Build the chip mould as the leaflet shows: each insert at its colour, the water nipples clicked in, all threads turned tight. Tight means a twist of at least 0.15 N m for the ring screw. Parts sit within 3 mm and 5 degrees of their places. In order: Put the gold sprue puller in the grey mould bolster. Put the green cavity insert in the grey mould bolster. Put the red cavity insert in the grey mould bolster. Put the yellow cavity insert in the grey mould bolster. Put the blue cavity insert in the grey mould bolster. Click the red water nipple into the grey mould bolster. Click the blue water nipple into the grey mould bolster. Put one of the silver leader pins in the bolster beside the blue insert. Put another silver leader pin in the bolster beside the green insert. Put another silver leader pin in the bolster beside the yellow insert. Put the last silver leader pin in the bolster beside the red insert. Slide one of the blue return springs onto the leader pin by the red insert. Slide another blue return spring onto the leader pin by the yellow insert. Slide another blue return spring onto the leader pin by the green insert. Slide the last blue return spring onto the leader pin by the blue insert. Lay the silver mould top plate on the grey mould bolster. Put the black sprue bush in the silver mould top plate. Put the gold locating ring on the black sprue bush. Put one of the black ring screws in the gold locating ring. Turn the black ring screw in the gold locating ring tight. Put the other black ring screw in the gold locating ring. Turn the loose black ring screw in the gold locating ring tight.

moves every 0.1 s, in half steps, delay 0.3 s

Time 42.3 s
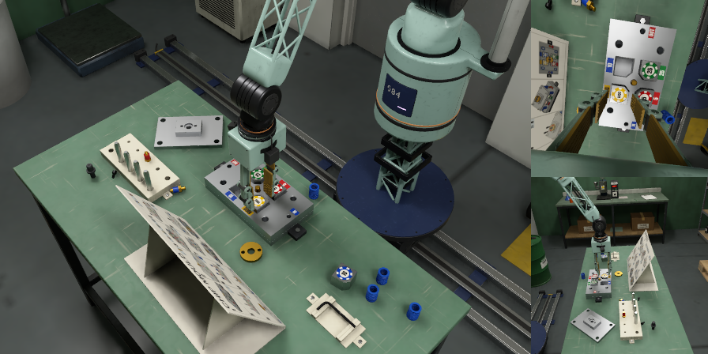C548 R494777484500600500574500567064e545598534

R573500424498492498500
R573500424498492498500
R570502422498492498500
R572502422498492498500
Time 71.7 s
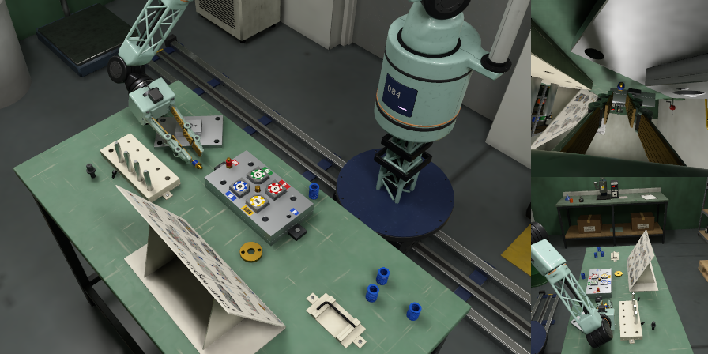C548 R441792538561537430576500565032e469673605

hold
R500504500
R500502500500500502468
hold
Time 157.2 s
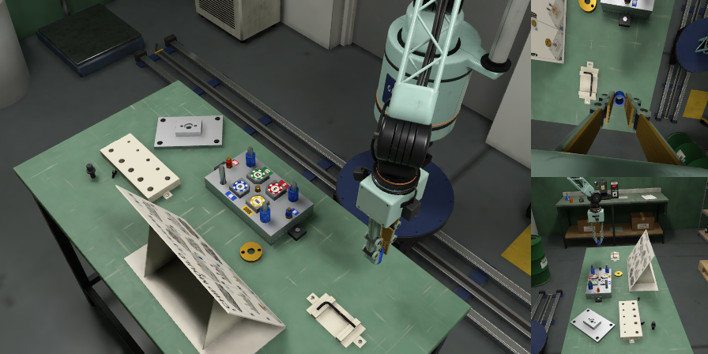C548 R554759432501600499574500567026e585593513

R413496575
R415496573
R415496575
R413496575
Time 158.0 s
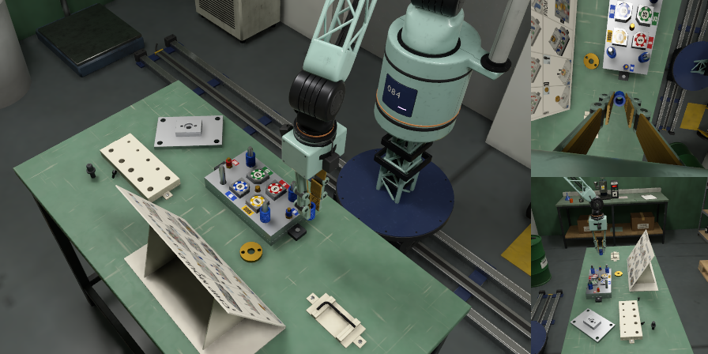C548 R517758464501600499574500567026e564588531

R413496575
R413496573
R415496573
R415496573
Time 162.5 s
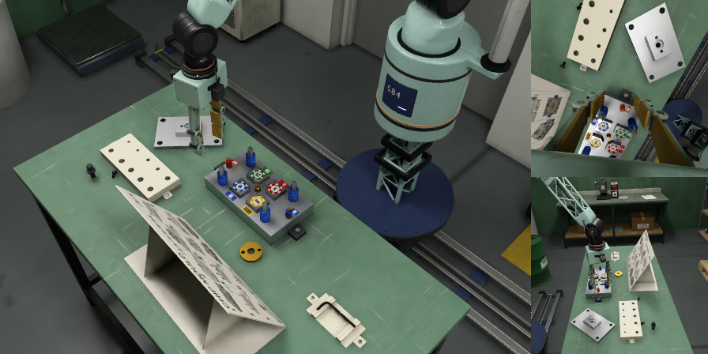C548 R454768532500600499548501588074e523594568

R456528595504464502500
R457530593504464502500
R459532587502466502500
R465532574502472502500
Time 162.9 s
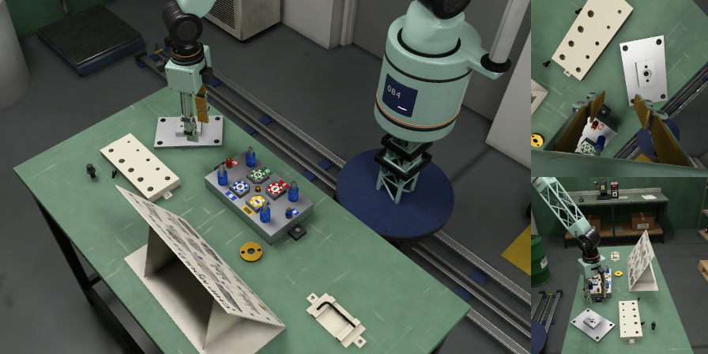C548 R444773552501600499523501597074e515598579

R475532551502480502500
R487524529502488504500
R494518517
R497512506
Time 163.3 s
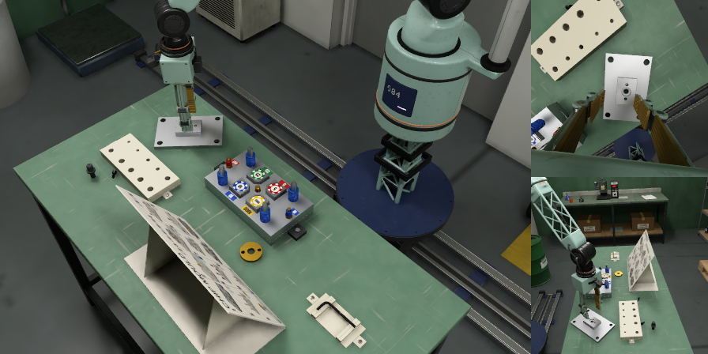C548 R437780567501600499501501600074e507603588

R498508502502500502500
R500504500
R502502500502500500500
hold
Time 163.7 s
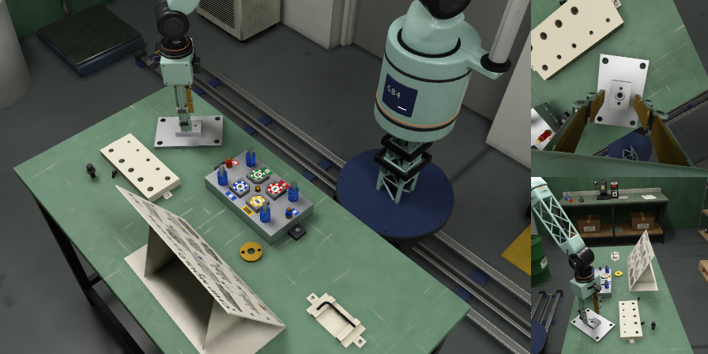C548 R436783569500600500499500600074e506604588

hold
hold
R500514500
R500528500
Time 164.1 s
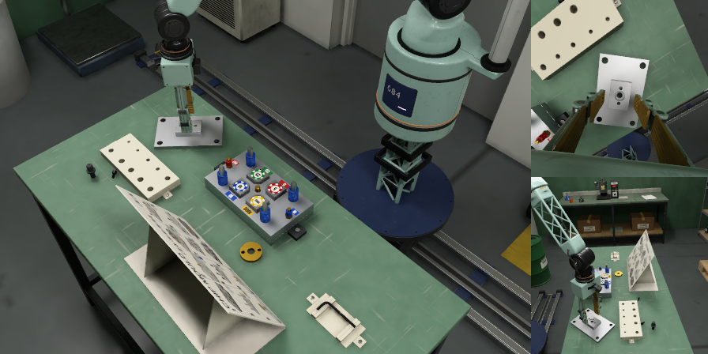C548 R436783569500600500499500600074e506605588

R498536500498498500500
R500530502
R500522502
R500514500
R500508500
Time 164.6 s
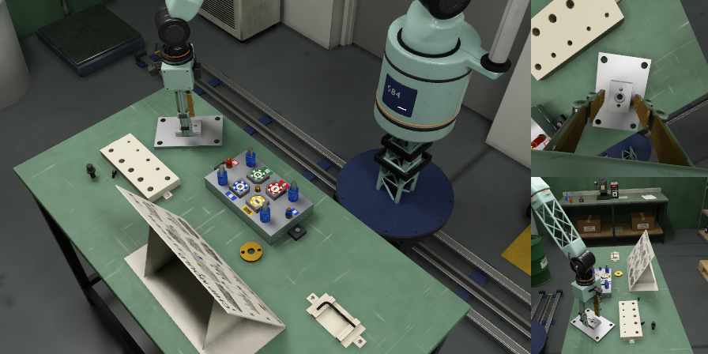C548 R436788569500600500498500600074e502609587

R500504500
hold
hold
R500500500500500500460
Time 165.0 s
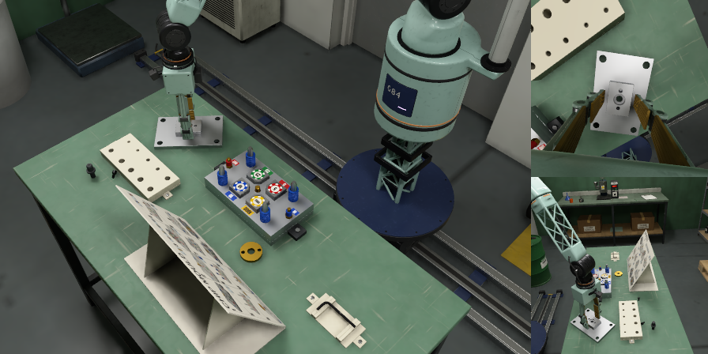C548 R436791570500600500498500600074e501610587

R500500500500500500460
R500500500500500500460
R500500500500500500460
R500500500500500500460
R500500500500500500490
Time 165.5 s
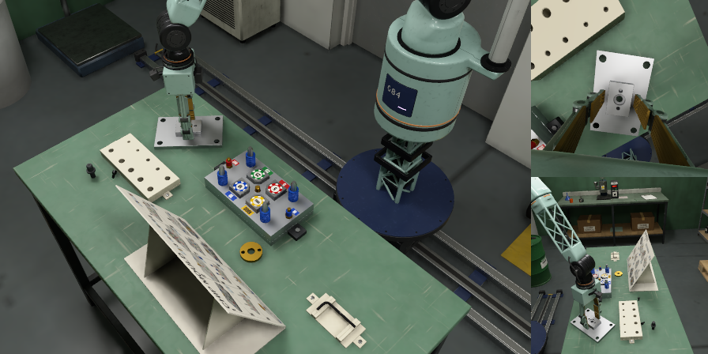C548 R436791570500600500498500600063e501610587

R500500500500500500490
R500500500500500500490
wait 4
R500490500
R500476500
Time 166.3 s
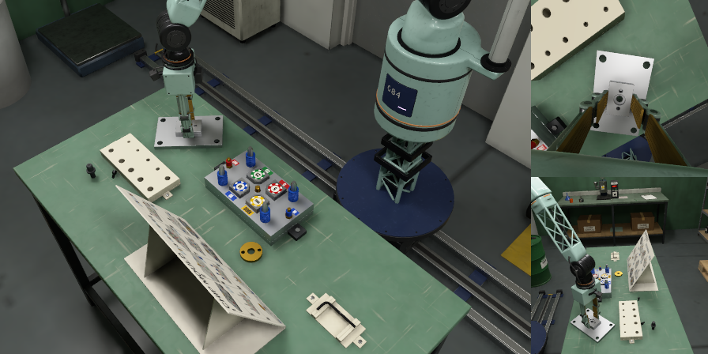C548 R436791570500600500498500600055e501610587

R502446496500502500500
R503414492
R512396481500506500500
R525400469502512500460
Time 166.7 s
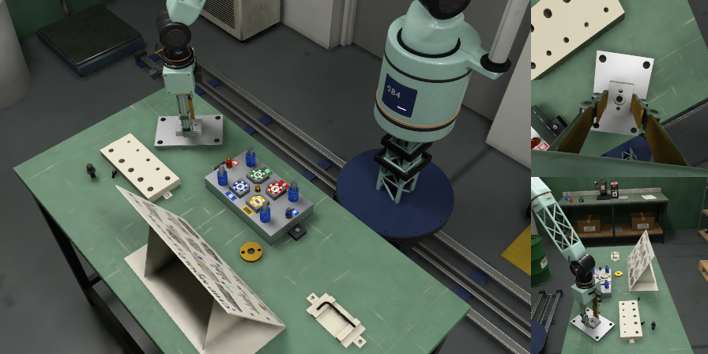C548 R436788569500600500499500600055e503607588

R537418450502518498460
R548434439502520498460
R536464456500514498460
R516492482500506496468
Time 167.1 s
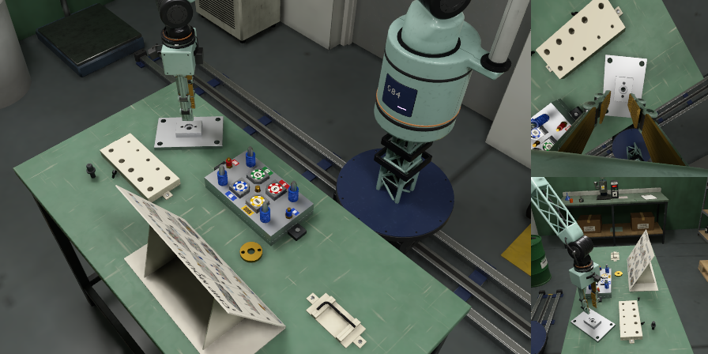C548 R441767563499600500507500600044e516594586

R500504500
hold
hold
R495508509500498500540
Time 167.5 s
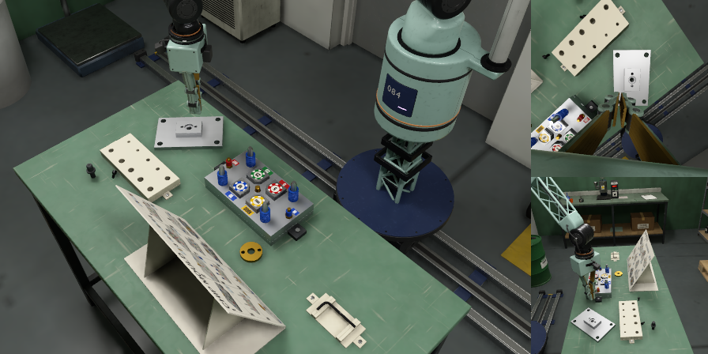C548 R445762557500600500514500599000e521590583

R488518517500494500540
R479538530500490500540
R472558537500486500540
R472568537500486500540
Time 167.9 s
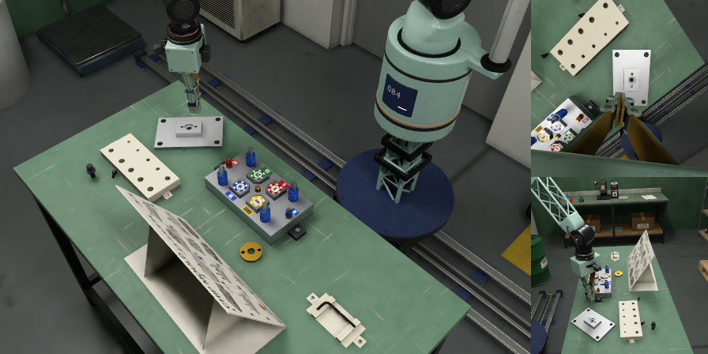C548 R444764559500600500512500599000e519592584

R477562533500488502540
R484548524500492502533
R489534513500496502500
R495520507500498502500
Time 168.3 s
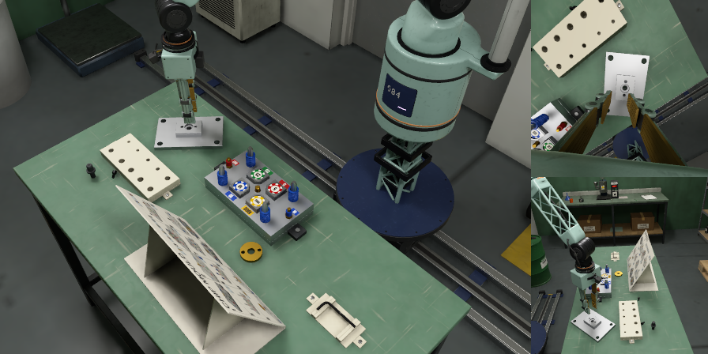C548 R439777566501600500502500600055e510600587

R498514504
hold
R500506500
hold
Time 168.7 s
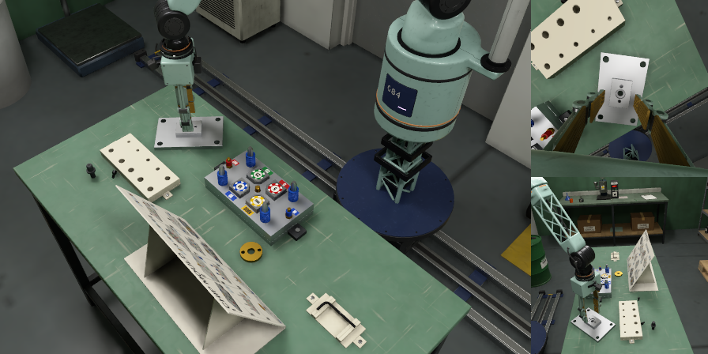C548 R437782568501600500500500600074e506604588

hold
hold
hold
R496514500
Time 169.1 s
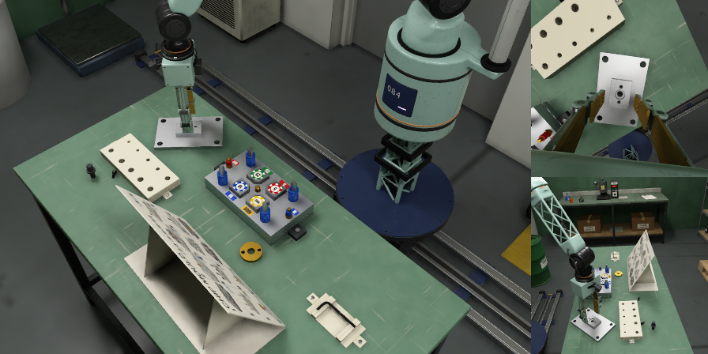C548 R437783568500600500500500600074e506604587

R492528503500498500500
R494536503
R498532500
R500524500500500502500
R500516500
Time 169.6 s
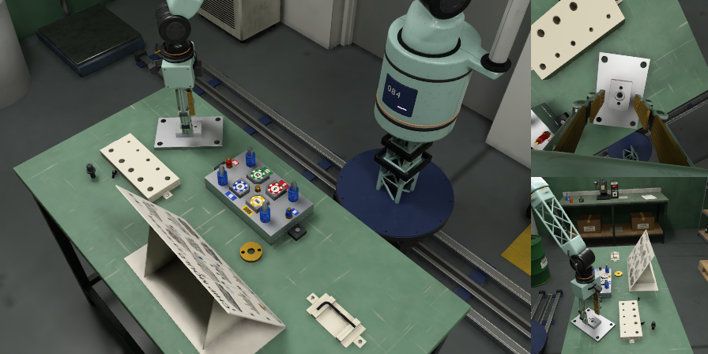C548 R436787569500600500499500600074e503608587

R502506500
R500504500
hold
hold
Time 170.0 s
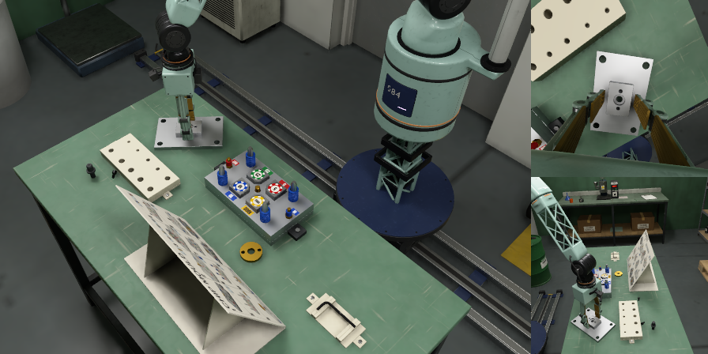C548 R436791569500600500499500600074e502610586

R500500500500500500460
R500500500500500500460
R500500500500500500460
R500500500500500500460
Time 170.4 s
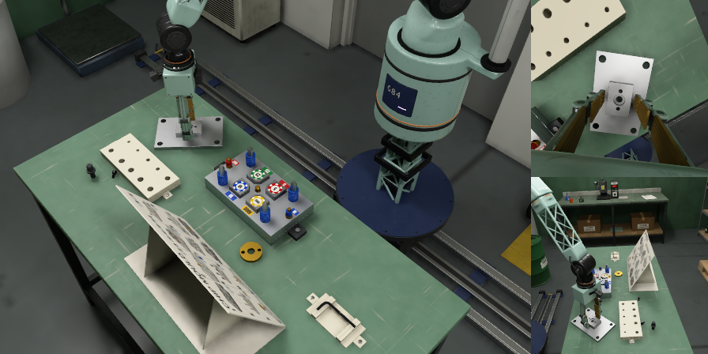C548 R436791569500600500499500600074e502610586

R500500500500500500460
R500500500500500500490
R500500500500500500490
R500500500500500500490
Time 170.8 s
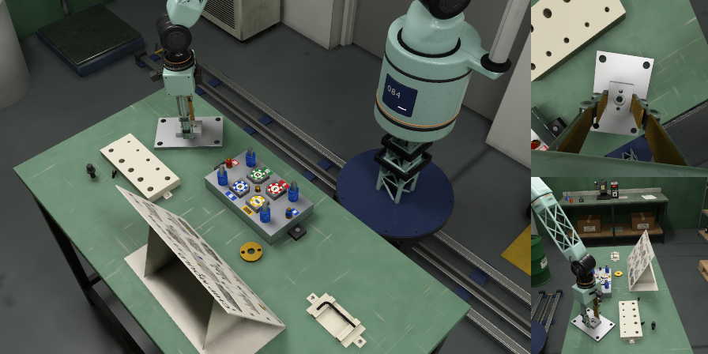C548 R436791569500600500499500600055e502610586

hold
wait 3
R498490500
R500476500
R502444496
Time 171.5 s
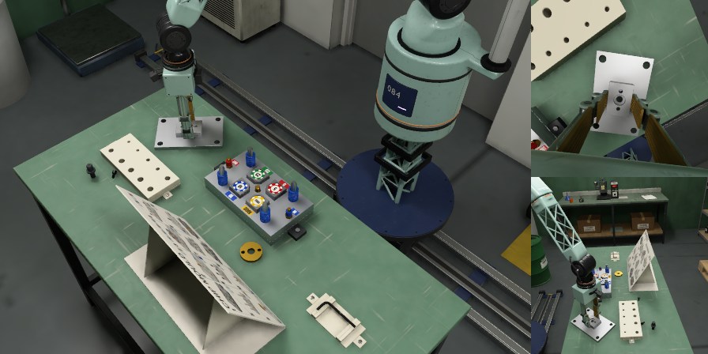C548 R436791569500600500499500600055e502610586

R505414491500502500500
R514390480500508500500
R523390469500512502500
R537402452500516502500
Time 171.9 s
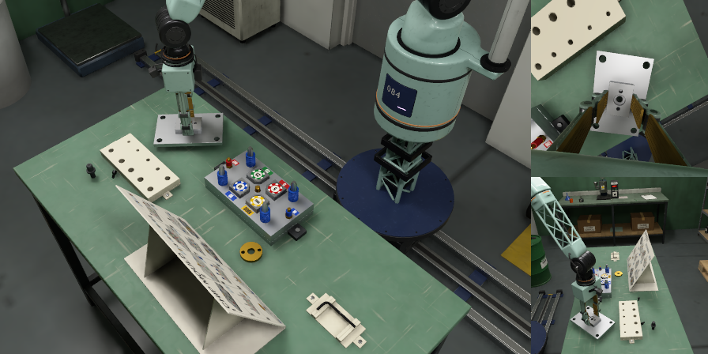C548 R437783568500600500499500600055e506604587

R548422437500520500500
R556444424500526498500
R562460417500528498500
R563474413498528498500
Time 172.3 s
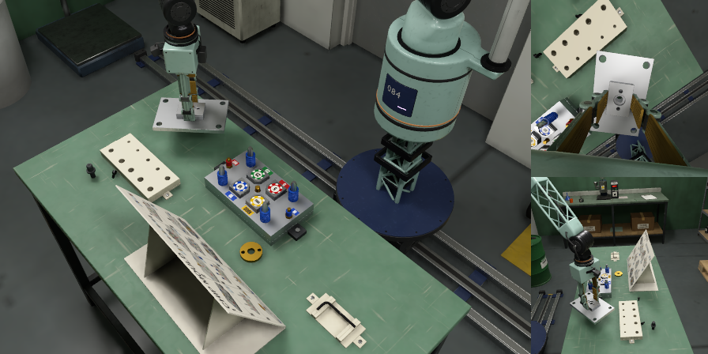C548 R444764559499600500512500599055e520591584

R567482413498528496500
R567484413498528498500
R567486413498528498500
R568486415498530498500
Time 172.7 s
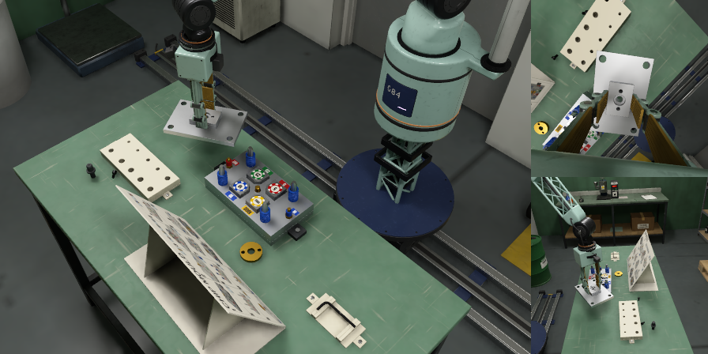C548 R457759541499600501533500594055e529586574

R565486413498530496500
R565486413498528498500
R565490413498528498500
R564492417498528498500
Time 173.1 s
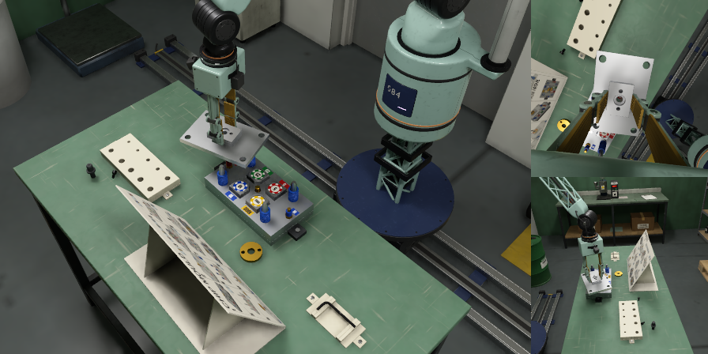C548 R471758523499600501554500584055e538584564

R558498424498526498500
R546502441498520498500
R532506459498512498500
R518506478498506498500
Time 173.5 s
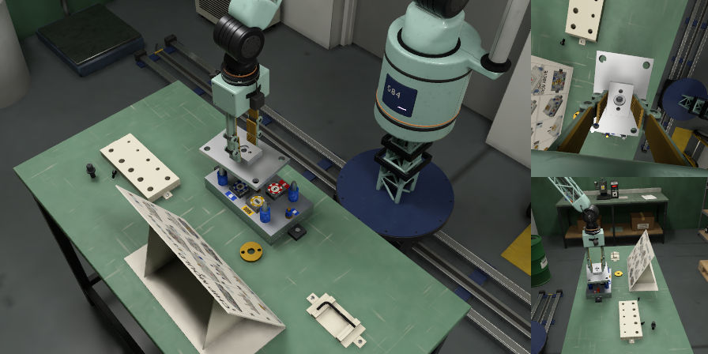C548 R485758506499600501570500571055e545584554

R509506489498504498500
R504502496
R500498500
hold
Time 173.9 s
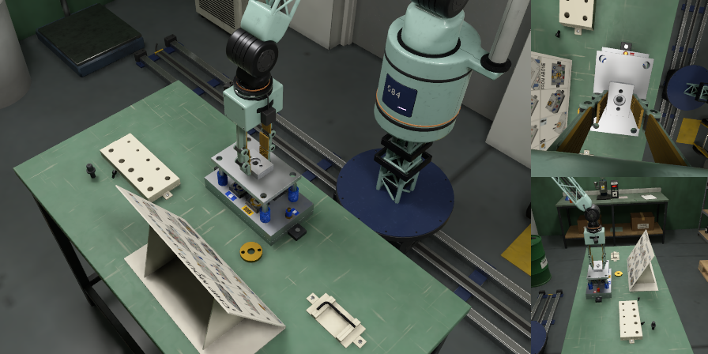C548 R490760500500600501575500566055e547585550

R500494500
hold
hold
hold
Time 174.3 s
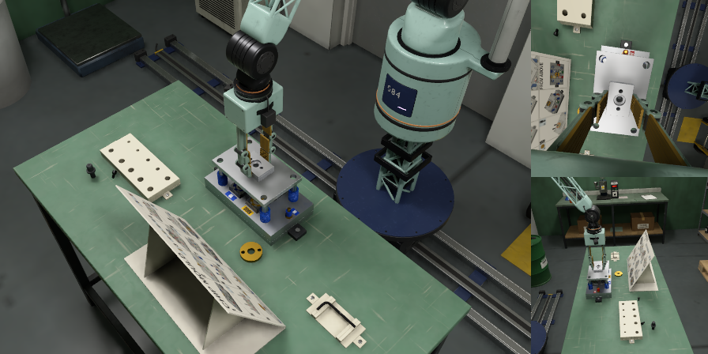C548 R489761500500600500575500566055e546586550

R502496502
R502500502
R502504502
R502504502
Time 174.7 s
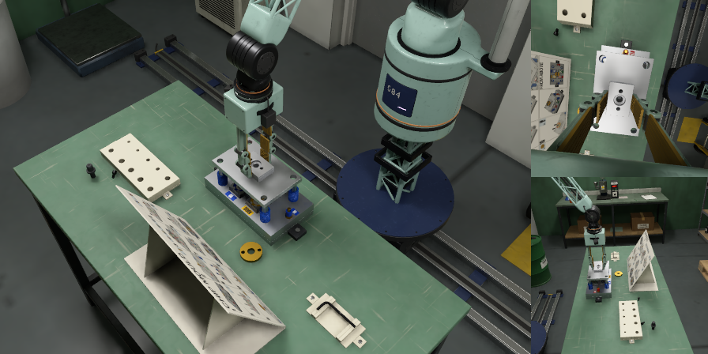C548 R490761499500600500575500566055e546586549

R502504500
R500502500
R500502500
R500504500
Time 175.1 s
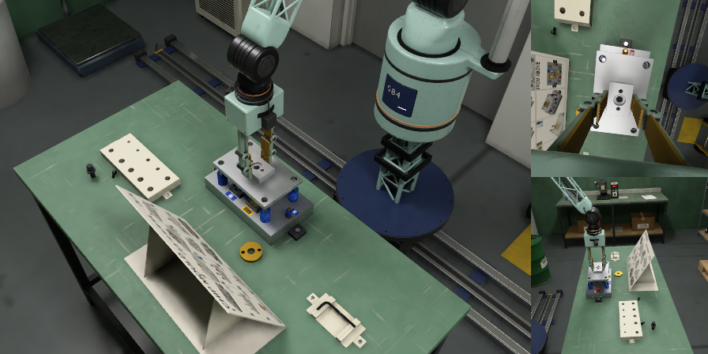C548 R490764500500600500575500566055e545587548

R500506500
R500504500
R500504500
R500504502
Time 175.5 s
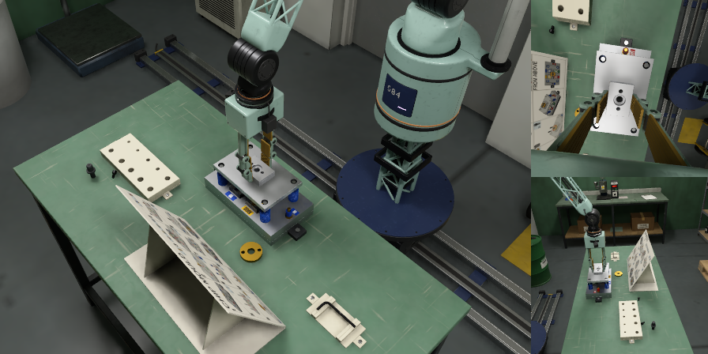C548 R490767500500600500575500566055e544588547

R500504502
R500502500
R500502500
R500500500
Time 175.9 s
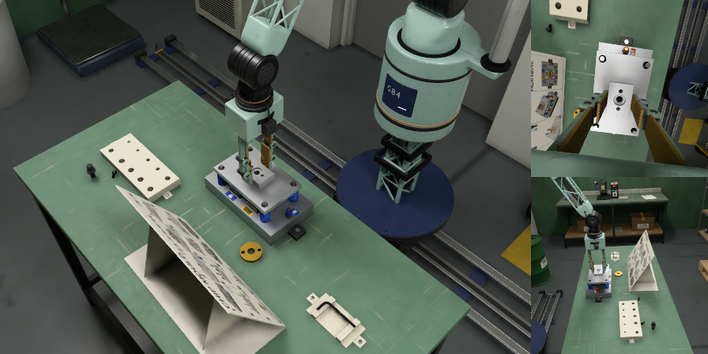C548 R490769500500600500575500566055e543590547

hold
hold
R500492500
hold
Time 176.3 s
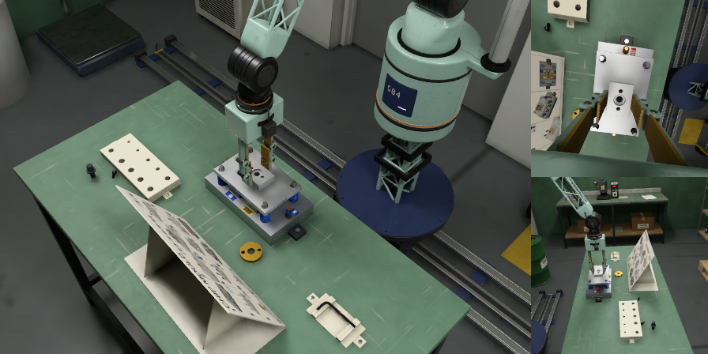C548 R490770500500600500575500566055e542591546

hold
hold
R500492500500500500511
R500500500
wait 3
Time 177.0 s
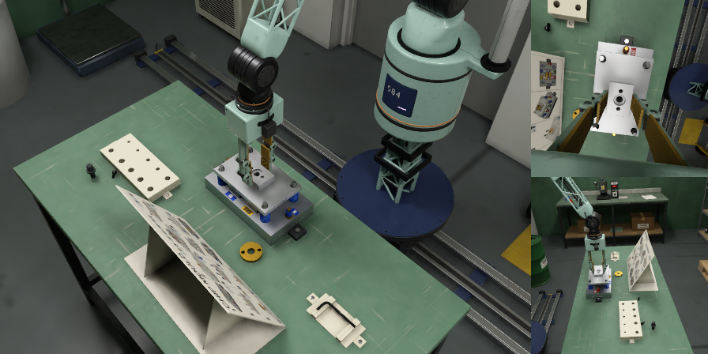C548 R490770500500600500575500566055e542591546

R502490500
R500472500500500500470
R477460506
R439462514
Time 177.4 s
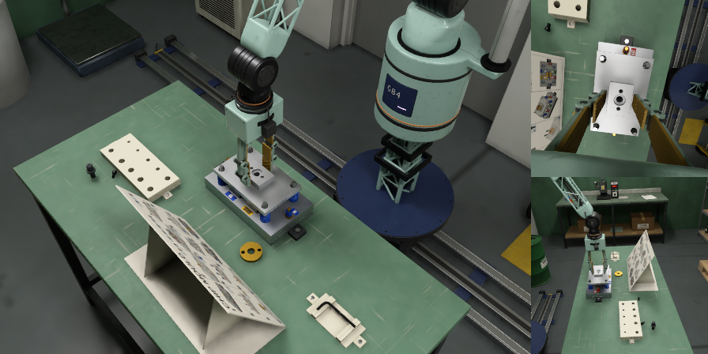C548 R490770500500600500575500566066e543590546

R408480522
R392494525
R386506526
R386512524
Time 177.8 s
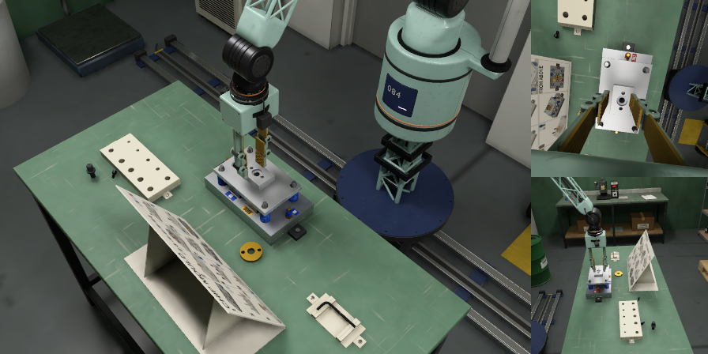C548 R482762501500600500575500566038e540589551

R388514526
R386514526
R386514526
R386516526
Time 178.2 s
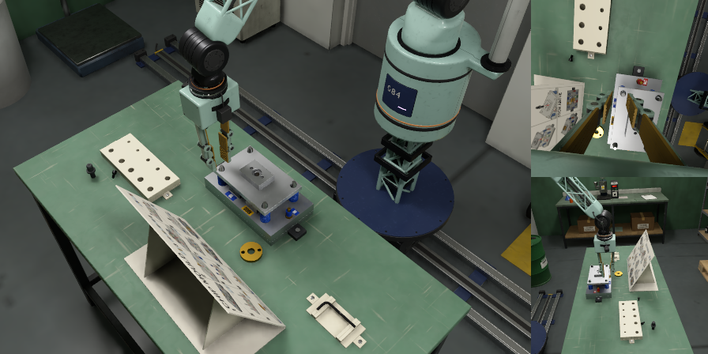C548 R459763506502600500575499566036e526599554

R384516526
R384514526
R386514526
R388516524
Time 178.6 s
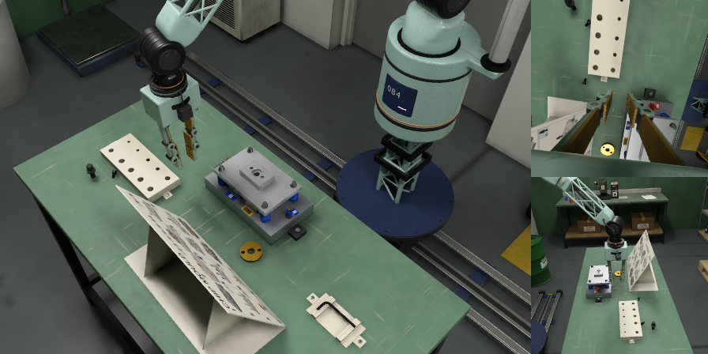C548 R435766511502600500575498566036e513611557

R386516524
R384516526
R384518526
R386518524
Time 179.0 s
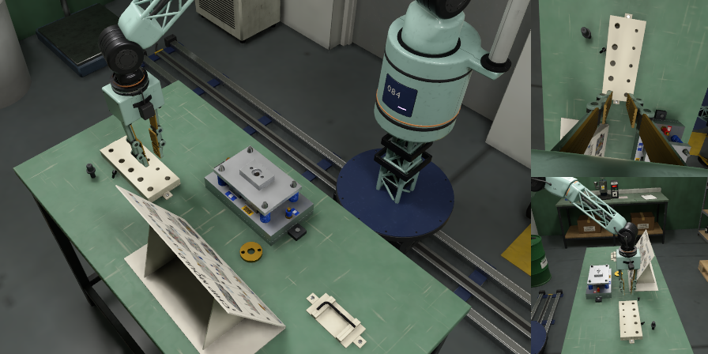C548 R411768516502600500575498566036e500626560

R392520523
R402522520
R412526519
R429528513
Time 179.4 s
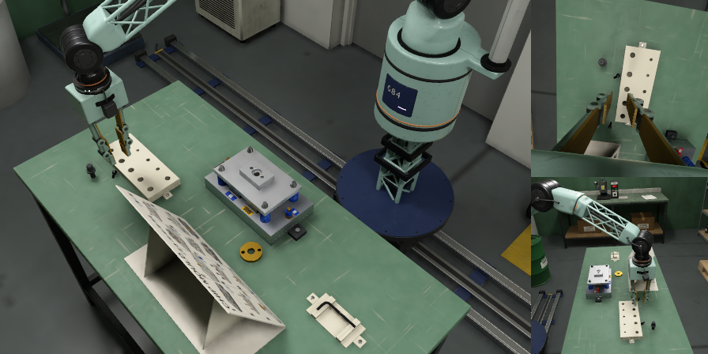C548 R388771521502600500575498566036e487648563

R447528510
R466526505
R482520504
R492512501
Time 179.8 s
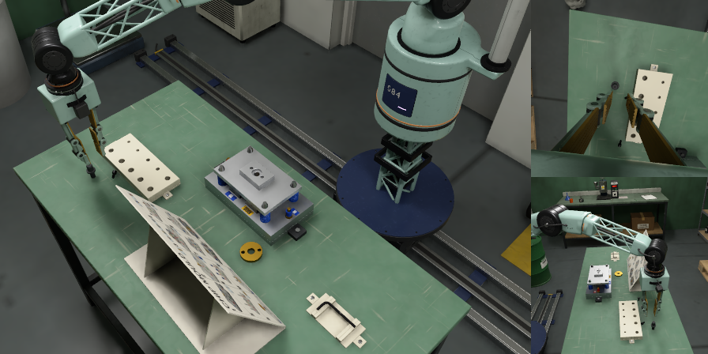C548 R371775525502600500575498566036e478672565

hold
R498506498
hold
hold
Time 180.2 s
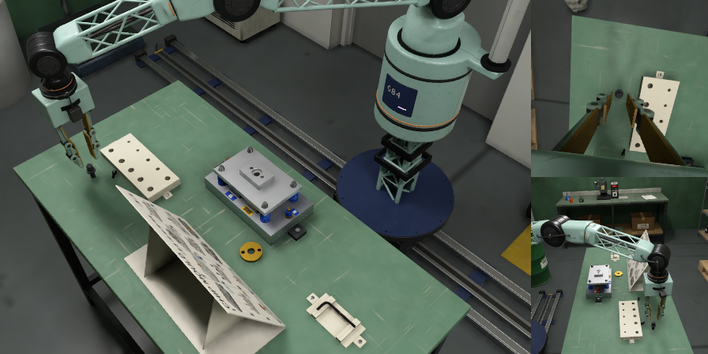C548 R368778525501600500575499566036e477676566

hold
R500514500498498500497
R502528500
R502534500
